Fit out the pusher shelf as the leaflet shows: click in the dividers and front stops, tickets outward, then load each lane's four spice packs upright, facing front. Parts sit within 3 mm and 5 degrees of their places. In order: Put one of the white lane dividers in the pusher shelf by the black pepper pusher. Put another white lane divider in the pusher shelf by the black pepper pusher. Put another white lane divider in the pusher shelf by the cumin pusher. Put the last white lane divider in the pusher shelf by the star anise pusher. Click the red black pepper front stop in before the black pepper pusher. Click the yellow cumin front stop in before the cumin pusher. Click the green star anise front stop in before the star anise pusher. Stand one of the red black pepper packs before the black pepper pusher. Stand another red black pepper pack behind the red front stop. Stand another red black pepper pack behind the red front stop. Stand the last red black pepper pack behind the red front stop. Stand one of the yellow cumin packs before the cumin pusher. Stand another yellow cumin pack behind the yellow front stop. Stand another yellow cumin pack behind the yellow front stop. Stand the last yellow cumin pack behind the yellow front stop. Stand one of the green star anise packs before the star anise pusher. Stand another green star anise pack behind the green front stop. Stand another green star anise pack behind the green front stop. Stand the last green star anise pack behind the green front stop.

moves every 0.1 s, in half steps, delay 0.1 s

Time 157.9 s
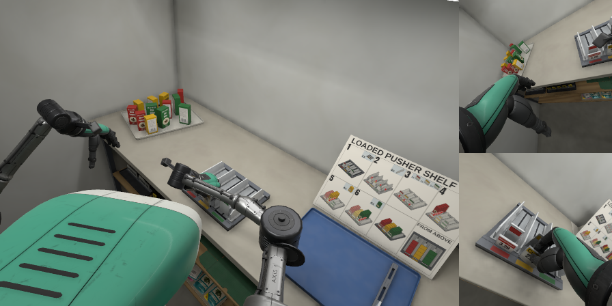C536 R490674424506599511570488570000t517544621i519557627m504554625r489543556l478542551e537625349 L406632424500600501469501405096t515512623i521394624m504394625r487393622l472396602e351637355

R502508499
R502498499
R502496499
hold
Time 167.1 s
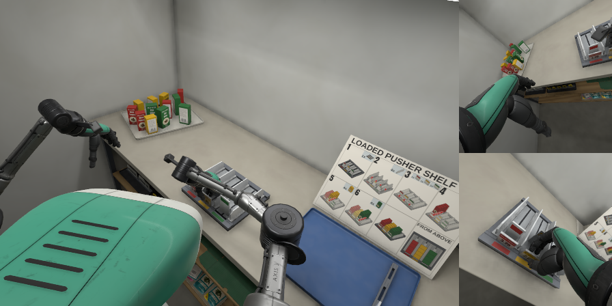C536 R490674424501600501568499573015t515532624i524561625m507563626r490541566l478539560e537624349 L406632425500600501469500405096t515512623i521394624m504394625r487393622l472396602e351637355

R501500502m499500500
Rm499500500
Rt500502500i500497500m500497500
Rt500505500i500495500m500495500
R503502500i500495500m500495500
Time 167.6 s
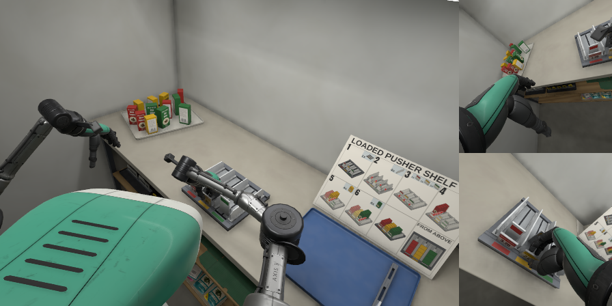C536 R490674424501600501568499573012t515533624i524560626m506560625r490541566l478539560e537624349 L406632425500600501469500405096t515512623i521394624m504394625r487393622l472396602e351637355

Rt500505500i500494500m500495500
Rt500504500i500494500m500499500
Rt500504500i500497500m500501500
Rt500506498i499496498m500496498
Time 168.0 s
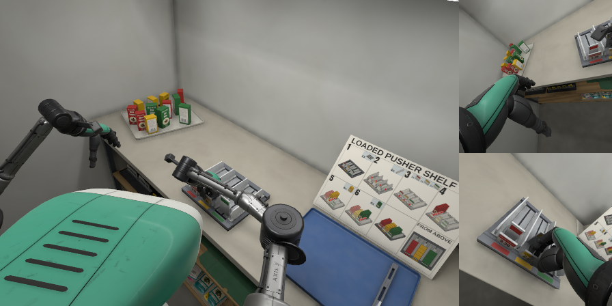C536 R490674424501600501568499573002t515537625i525555626m506555626r490541566l478539560e537624349 L406632425500600500469500405096t515512623i521394624m504394625r487393622l472396602e351637355

Rt502519492i497490495m499490495r500500497l501500498
Rt504530485i496484492m499484492
Rt504532483i496482492m498484491r500500497l501501497
Rm500484491r500500497l501501497
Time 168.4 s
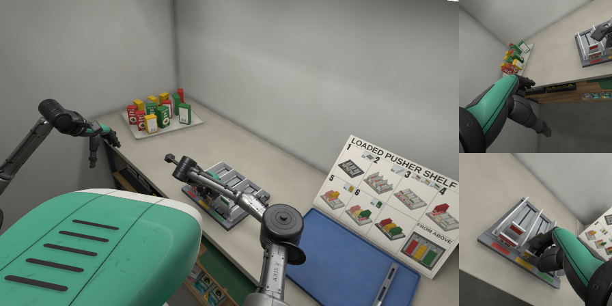C536 R490674424501600501568499573000t515540624i525554625m503553625r490541564l479539558e537624349 L406632425500600500469500405096t515512623i521394624m504394625r487393622l472396602e351637355

Rt504532483
Rm498486492r500500497l500500498
Rr500500497l500500498
hold
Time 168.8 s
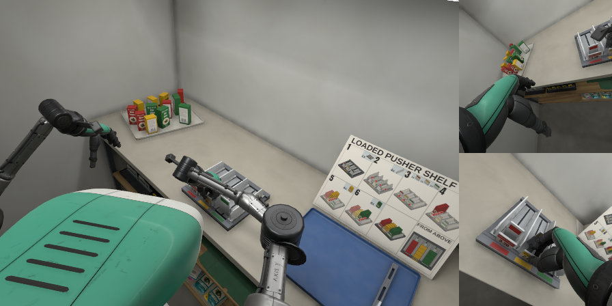C536 R491674424501600500568499573000t517539624i529553625m507553625r490541561l479540555e537624349 L406632425500600501469500405096t515512623i521394624m504394625r487393622l472396602e351637355

Ri491483492r500501497l500501498
hold
R497502500
R500506500t504532483r500501498l500501498
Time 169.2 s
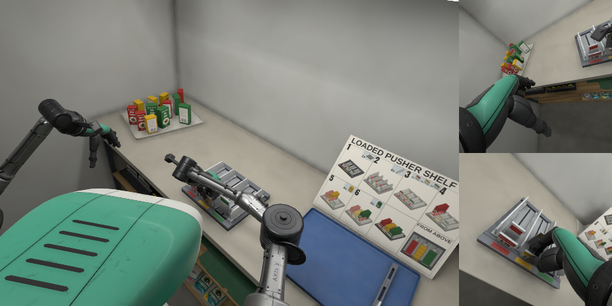C536 R490674424501600501568499573000t515540624i522554625m507553625r490541558l478541553e537624349 L406632425500600500469500405096t515512623i521394624m504394625r487393622l472396602e351637355

R500512500
R500520500
R499524498
R500530500
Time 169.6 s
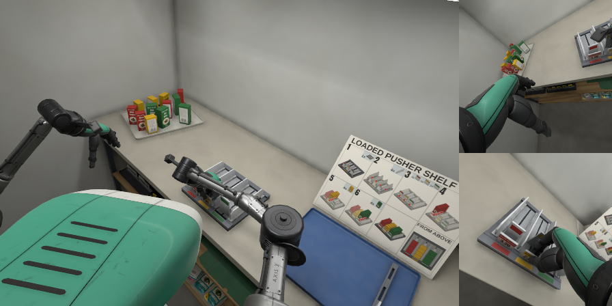C536 R490675424501600502568498573000t515540624i521554625m507553625r490542556l478542551e537625349 L406632424500600501469501405096t515512623i521394624m504394625r487393622l472396602e351637355

R500530500
R500528500
R500518500
R500506500
R500496500
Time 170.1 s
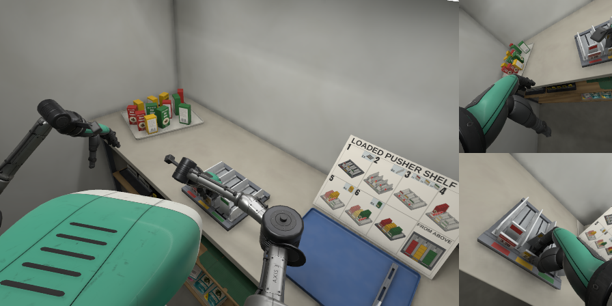C536 R490675424501600502568498573000t515540624i521554625m507553624r490542556l478542551e537625349 L406632424500600501469501405096t515512623i521394624m504394625r488393622l472396602e351637355

R500486500
R500484500
hold
hold
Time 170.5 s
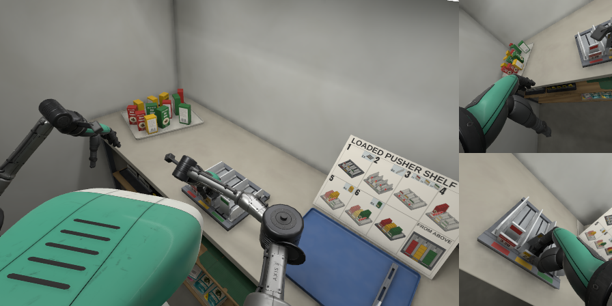C536 R490674424501600500568499573000t515540624i521554625m507553625r490542556l478542551e537625349 L406632425500600500469500405096t515512623i521394624m504394625r487393622l472396602e351637356

R499492498t502517493i500491496m499492495
R499498498t500501500i500499500m500499500
R499500498t500499500i500501500m500501500
R500498500t500499500i499502500m500502500
R500494500t500499499i499502499m500502499e500490500
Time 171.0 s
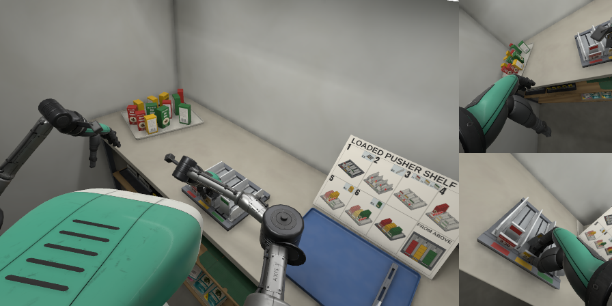C536 R490674424501600501568499573002t515538624i521555626m507554626r490542556l478542551e537625349 L406632425500600501469500405096t515512623i521394624m504394625r487393622l472396602e351637355

R500484500t500498499i499502499m500503499
R502474499t500495500i501505500m500507500r500500503l500499503
R502466499m500508500r500499504
R502460499i502503501m500508501r500498508l501498506
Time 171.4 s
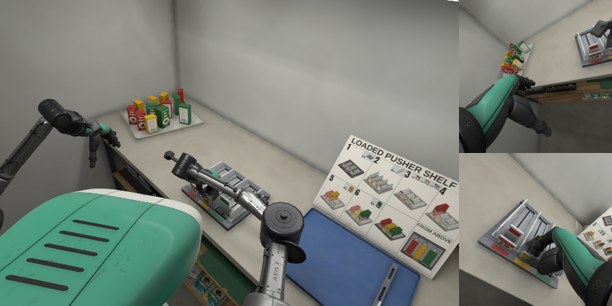C536 R490671424501600501568499573007t515535623i521558625m507557624r490542556l478542551e537623349 L406632425500600500469500405096t515512623i521394624m504394625r487393622l472396602e351637356

R502456499i502501500l500499503
R501452502l500500503
R501448502r500500502l500500502
R500446500m500498500r500500502
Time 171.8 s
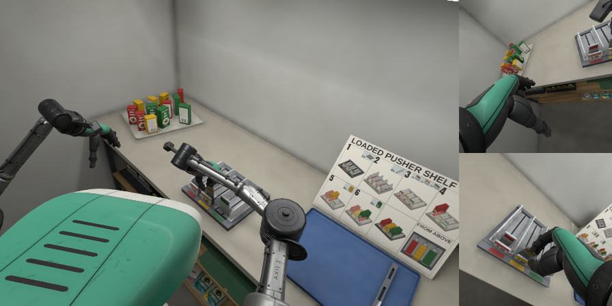C536 R490661424501600501568499573015t515532624i523561625m507564625r490540564l478540556e537619349 L406632425500600500469500405096t515512623i521394624m504394625r487393622l472396602e351637356

R499446498m500497500l501499502e492468496
R499454498
R499466498
R500484500l500500501
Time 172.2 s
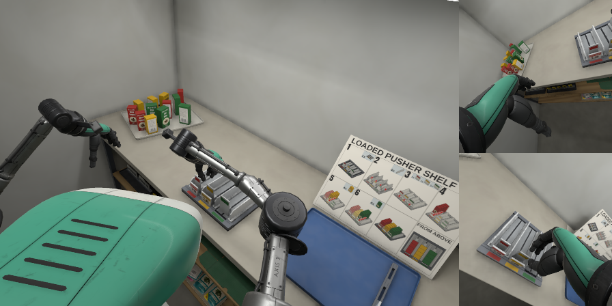C536 R490650424501600501568499573014t515532624i523561625m507562625r490540566l479539559e536613348 L406632425500600501469501405096t515512623i521394624m504394625r488393622l472396602e351637355

hold
hold
hold
B499500499
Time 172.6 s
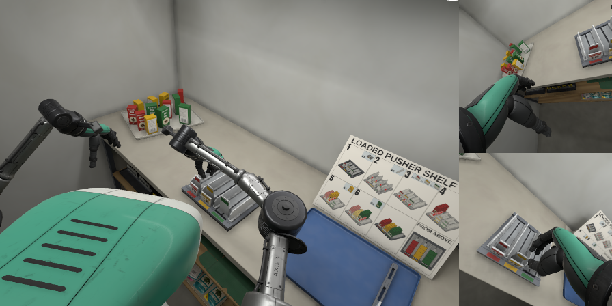C536 R490648424501600500568499573014t515532624i523561625m507562625r490540566l479539560e535612348 L406632425500600500469500405096t515512623i521394624m504394625r487393622l472396602e351637355

B491503490
B478507475
B467511464
B466511464
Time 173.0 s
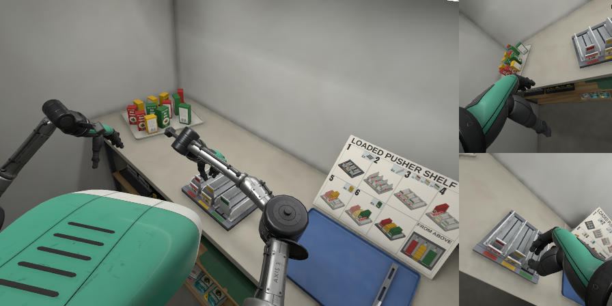C536 R493649420500600500571500571014t515532624i523561625m507562625r490540566l479539560e535612341 L409633424500600500465500406096t515512623i521394624m504394625r487393622l472396602e351637355

B475508474
hold
hold
hold
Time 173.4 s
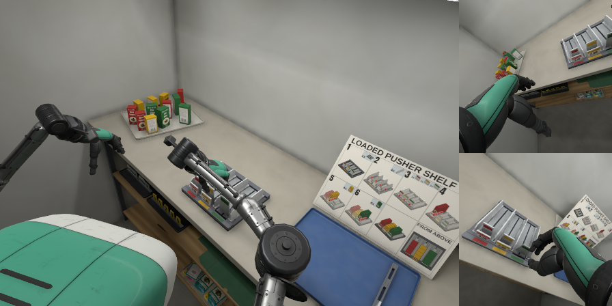C536 R495647406501600501576498565014t515532624i523561625m507562625r490540566l479539560e532612327 L412631416500600501459501409096t515512623i521394624m504394625r488393622l472396602e350637354

hold
hold
hold
hold
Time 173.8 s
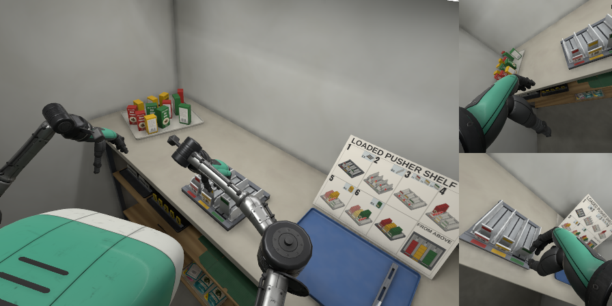C536 R496648408501600500576499565014t515532624i523561625m507562625r490540566l479539560e533612327 L413632417500600501458500409096t515512623i521394624m504394625r487393622l472396602e351637354

hold
hold
hold
R524500499500490500500t500496500i500505500m500504500
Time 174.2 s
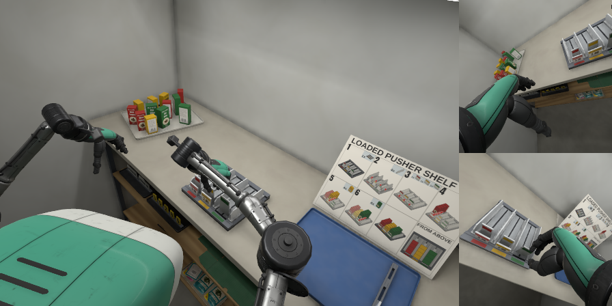C536 R496648408501600500576499565014t515532624i523561625m507562625r490540566l479539560e533612327 L413632418500600500458500409096t515512623i521394624m504394625r488393622l472396602e350637354

R551506502500480500500t500495500m500505500
R578510501500472500500i500505500
R593512498501466502500
R601512492501464502500e584516445
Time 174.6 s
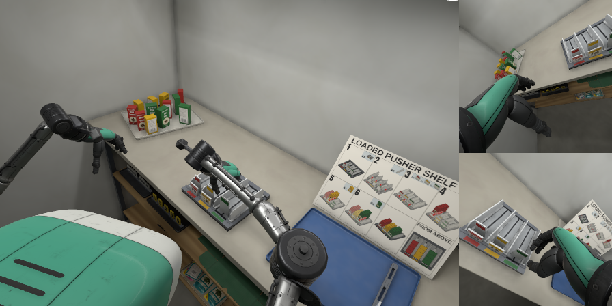C536 R506649408501600500567499575023t515528624i523566625m507566625r490540566l479539560e542614323 L413632418500600500458500409096t515512623i521394624m504394625r487393622l472396602e350637354

R599512486500462500500e577516440
R596510478500462500500e573518433
R597512473501464502500e567522430
R596512468501464502500e561522425
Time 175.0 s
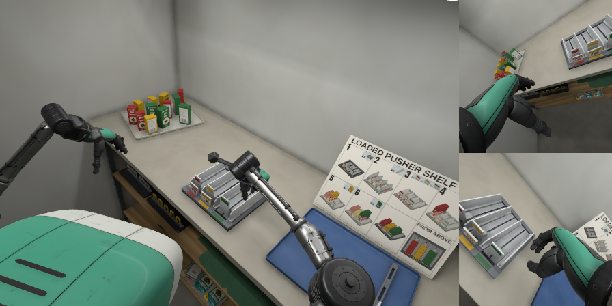C536 R528652405501600500543499590024t515527624i523567625m507567625r490540566l479539560e559618310 L413632417500600500458500409096t515512623i521394624m504394625r487393622l472396602e350637354

R596512461500464500500
R594510455500464500500
R592510449500462500500
R590512443500462500500
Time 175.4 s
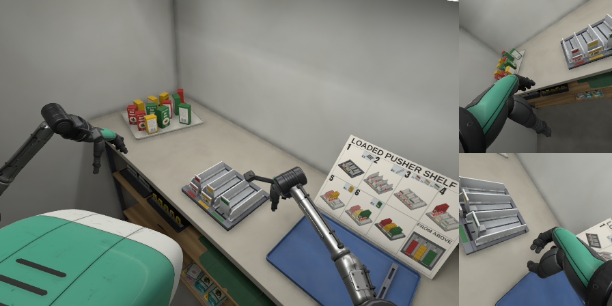C536 R548655397501600501517499599024t515527624i523567625m507567625r490540566l479539560e571623294 L413632418500600500458500409096t515512623i521394624m504394625r487393622l472396602e350637354

R586512438500464500500
R583510433500464500500e520510430
R580510430498464501500e515506436
R578512427498466501500e511508442
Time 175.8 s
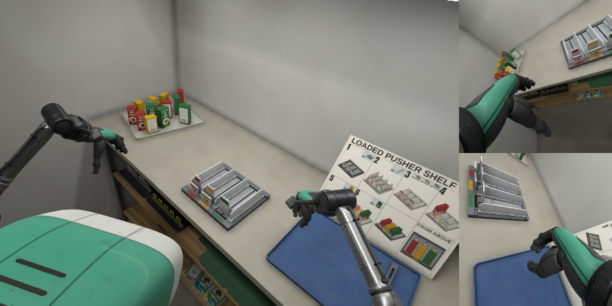C536 R567657384501600501489499599024t515527624i523567625m507567625r490540566l479539560e577627278 L413632418500600500458500409096t515512623i521394624m504394625r487393622l472396602e350637354

R575514424500466500500e508508444
R570510420500466500500
R568510417500468500500
R564512415498468501500
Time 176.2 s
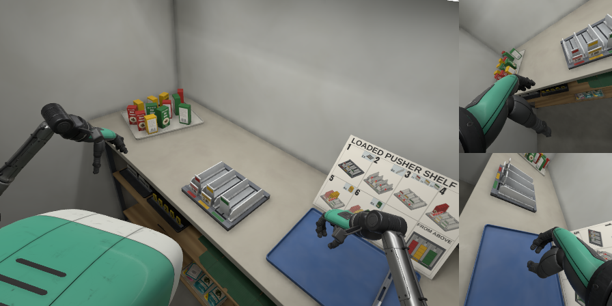C536 R583660368500600501464499593024t515527624i523567625m507567625r490540566l479539560e579628265 L413632418500600500458500409096t515512623i521394624m504394625r487393622l472396602e350637354

R561512412497468500500
R559512411499468498500
R554512412500470500500
R546512418498472501500
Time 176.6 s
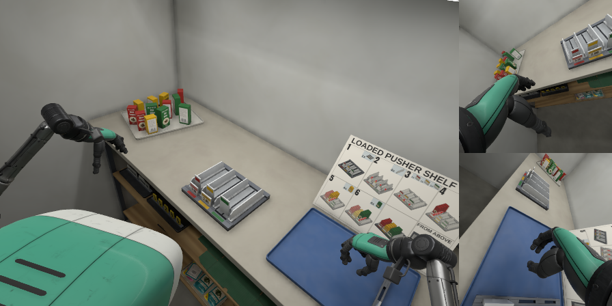C536 R597662349500600501443499582024t515527624i523567625m507567625r490540566l479539560e579629256 L413632418500600500458500409096t515512623i521394624m504394625r487393622l472396602e350637354

R537512430497476500500
R527512450497482500500
R518514467497488500500
R510512480
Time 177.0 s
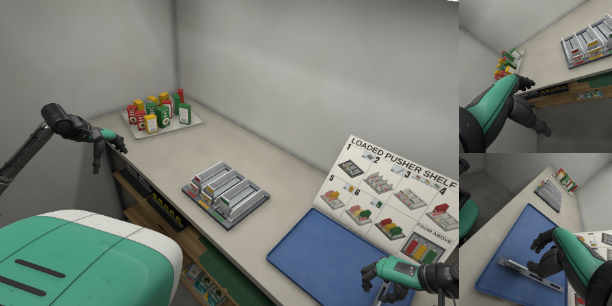C536 R605665334500600501430499571024t515527624i523567625m507567625r490540566l479539560e579629252 L413632417500600501458500409096t515512623i521394624m504394625r488393622l472396602e350637354

R504506489500498500500
R502502493500498500500
hold
hold
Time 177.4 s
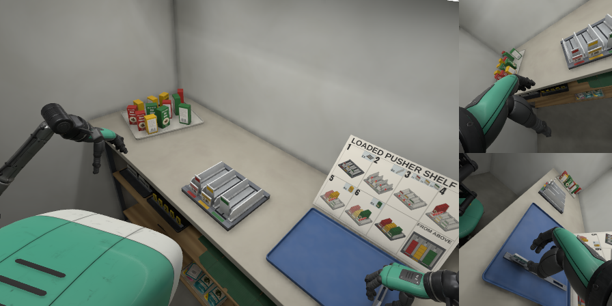C536 R607667331500600500428500569024t515527624i523567625m507567625r490540566l479539560e578629251 L413632417500600501458500409096t515512623i521394624m504394625r488393622l472396602e350637354

R500500500
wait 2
R498506491
R497512482
R499524486
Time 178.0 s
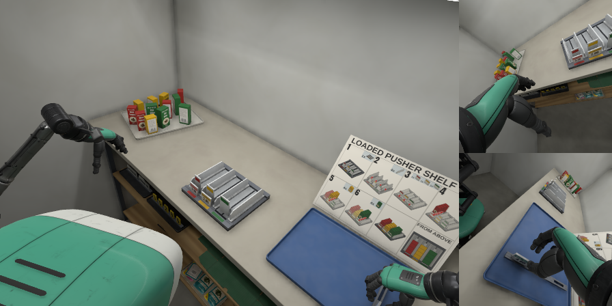C536 R607668330500600500428500569024t515527624i523567625m507567625r490540566l479539560e578629250 L413632418500600501458500409096t515512623i521394624m504394625r488393622l472396602e350637354

R499534496500498500500
R500530500
R500522500
R500514500
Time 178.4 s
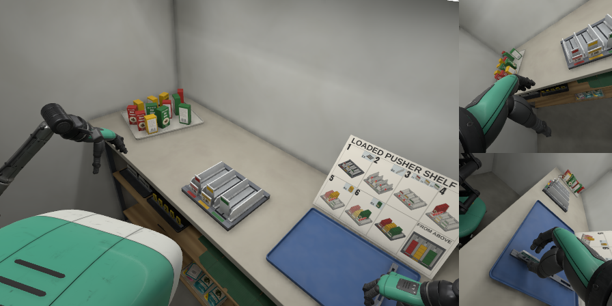C536 R607674328500600500427500568024t515527624i523567625m507567625r490540566l479539560e578630248 L413632417500600501458500409096t515512623i521394624m504394625r487393622l472396602e350637354

R499508498
R499504498
hold
hold
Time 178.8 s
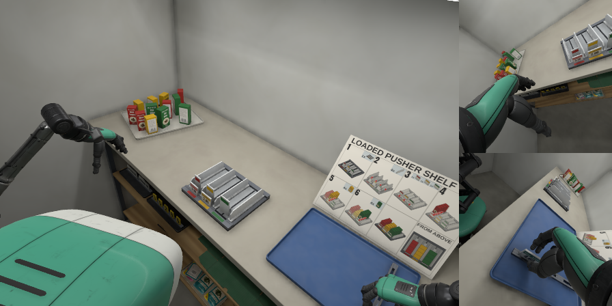C536 R607676328500600500427500568024t515527624i523567625m507567625r490540566l479539560e578630248 L413632417500600501458500409096t515512623i521394624m504394625r488393622l472396602e350637354

R500500500
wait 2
Rt500504500i500495500m500495500
hold
Rt500504500i500495500m500495500
Rt500504500i500495500m500495500
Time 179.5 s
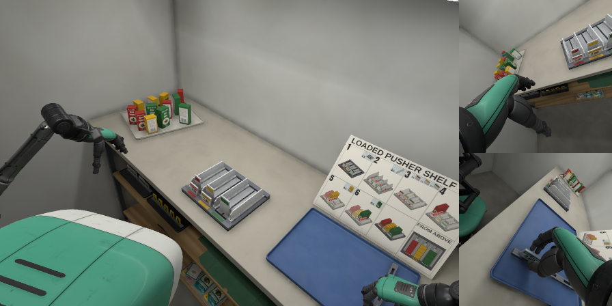C536 R607676328500600500427500568019t515530624i523563625m507563625r490540566l479539560e578630248 L413632417500600501458500409096t515512623i521394624m504394625r487393622l472396602e350637354

Ri500495500m500495500
Rt500503500i500495500m500494500
Rt500503501i500494500m500494500
Rt500504500i500494500m500494500
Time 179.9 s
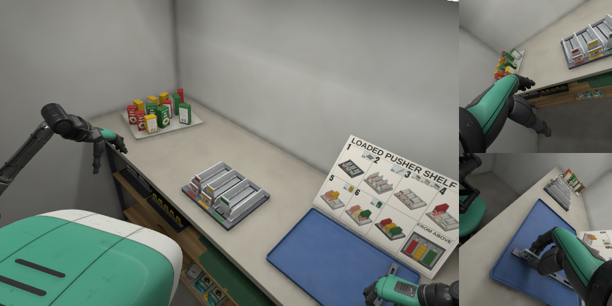C536 R607676328500600500427500568009t515534624i524558626m507557626r490540566l479539560e578630248 L413632417500600501458500409096t515512623i521394624m504394625r487393622l472396602e350637354

Rt500504500i500494500m500495500
Ri500497499m500499499
Rt501507498m499497498r500500499l500500499
Rt501512496i499496498m499496497r500500497l500500497
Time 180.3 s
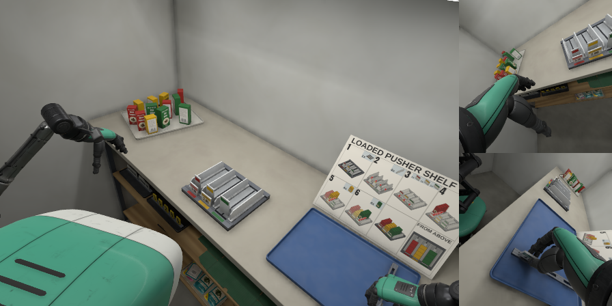C536 R607676328500600500427500568002t515535625i524553626m507553626r490540566l479539560e578630248 L413632417500600501458500409096t515512623i521394624m504394625r487393622l472396602e350637354

Rt501514495i498494498m499494497l501500497
Rm500493497r500500497
Ri498493497r500500497l501501498
Rr500500497l501501498
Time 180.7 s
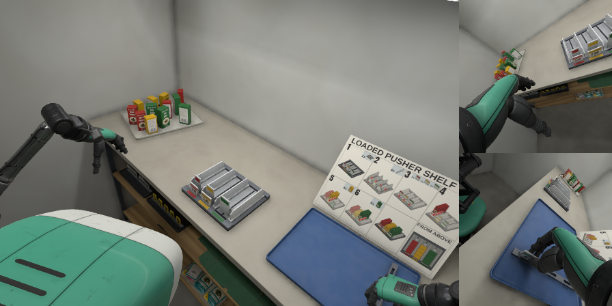C536 R607676328500600500427500568001t515537624i524553626m506553625r490540563l479539557e578630248 L413632417500600501458500409096t515512623i521394624m504394625r487393622l472396602e350637354

Rr500500497l500500498
Rr500500497l500500498
hold
Rr500501497l500501498
hold
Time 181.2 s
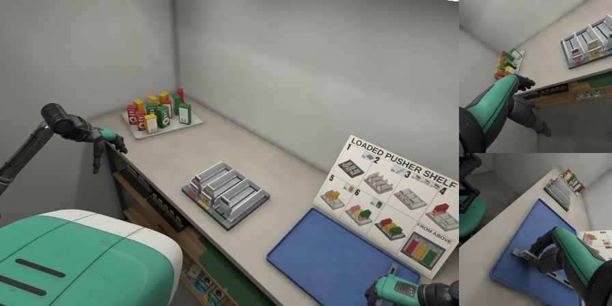C536 R607676328500600500427500568000t515537624i524553625m507552625r491540558l479540553e578630248 L413632418500600501458500409096t515512623i521394624m504394625r487393622l472396602e350637354

hold
R500496500r499501499l500501498
R500494500
R500486500
R499478498r500502499
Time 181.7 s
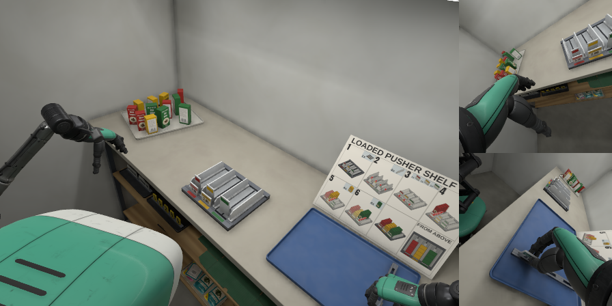C536 R607675328500600500427500568000t515537624i523553625m507553625r490541557l478541551e578630248 L413632417500600501458500409096t515512623i521394624m504394625r487393622l472396602e350637354

R499476498
R500480500
R501486502
R500492500
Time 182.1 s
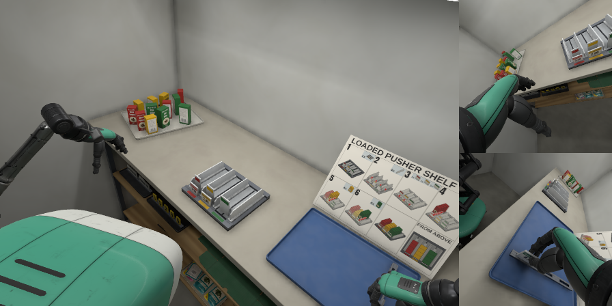C536 R607671328500600500427500568000t515537624i523552625m507553626r490543556l478542551e578630248 L413632417500600501458500409096t515512623i521394624m504394625r487393622l472396602e350637354

R500494500
hold
hold
hold
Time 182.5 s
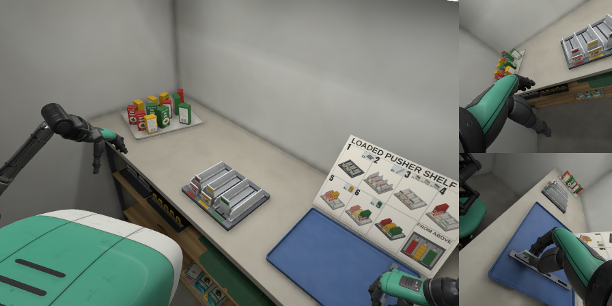C536 R607670328500600500427500568000t515537624i523552625m507553626r490543556l478542551e578630248 L413632417500600501458500409096t515512623i521394624m504394625r487393622l472396602e350637354

hold
Rt502513496i499494498m499493496
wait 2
R491496524500508500500
R481490552502516499500
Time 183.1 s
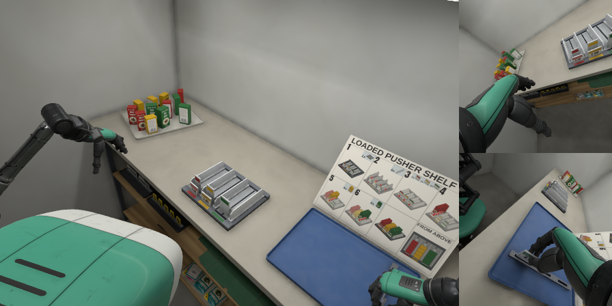C536 R607670329500600500428500569000t515537624i524553626m507552625r490543556l478542551e578630248 L413632417500600501458500409096t515512623i521394624m504394625r487393622l472396602e350637354

R472486576502520496500e505494526
R465482591502524496500
R460480597502528496500
R456482595503530498500
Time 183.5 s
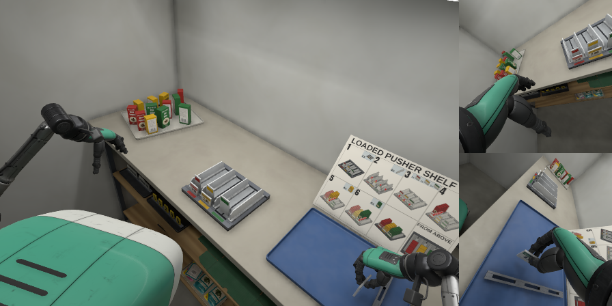C536 R600667346502600501440501580000t516537624i524553626m507552625r490543556l478542551e579629254 L413632418500600501459500409096t515512623i521394624m504394625r487393622l472396602e351637354

R452482593505530496500
R449482593504528495500
R445482591502528496500
R441482589502530496500
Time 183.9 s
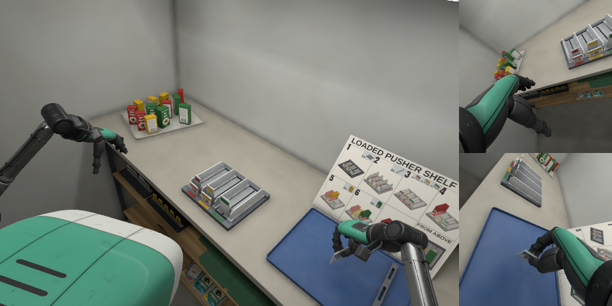C536 R590663366505600502458501591000t516537624i524553626m507552625r490543556l478542551e579629264 L413632417500600501459500409096t515512623i521394624m504394625r488393622l472396602e351637354

R436482585504530495500e492488553
R434482582504530495500e490484560
R429482578502532496500e485484561
R425484573501532494500e480484567
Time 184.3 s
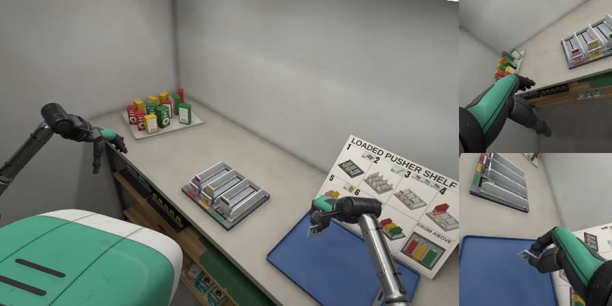C536 R577659384508600501480500598000t516537624i524553626m507552625r490543556l478542551e577627277 L413632417500600501459500409096t515512623i521394624m504394625r488393622l472396602e350637354

R420480570501532494500e476480568
R415482563501532494500
R410484557501532494500
R408480551501534494500
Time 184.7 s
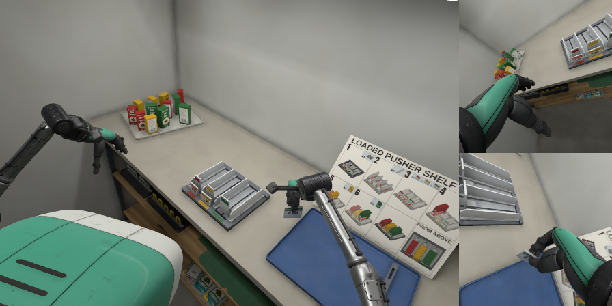C536 R559656399512599499504501600000t516537624i524553626m507552625r490543556l478542551e572623292 L413632417500600500459500409096t515512623i521394624m504394625r487393622l472396602e351637354

R405482543499534496500
R402482539499534496500e439468575
R400484530498534494500
R400482523498534494500
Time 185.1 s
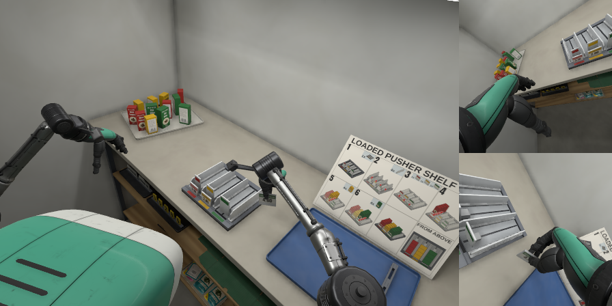C536 R538652408514599495529500596000t516537624i524553626m507552625r490543556l478542551e561618308 L413632418500600501458500409096t515512623i521394624m504394625r487393622l472396602e351637354

R398486514499534496500
R400488507499534496500
R407496499498532494500
R416506495496528495500e424490539
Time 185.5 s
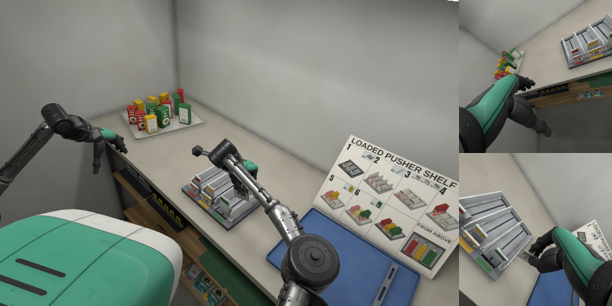C536 R517649411516598491553500585000t516537624i524553626m507552625r490543556l478542551e544614321 L413632418500600501459500409096t515512623i521394624m504394625r488393622l472396602e350637354

R430526493498524497500e439498528
R440544490499520498500
R453556490497516500500
R465558494497512500500
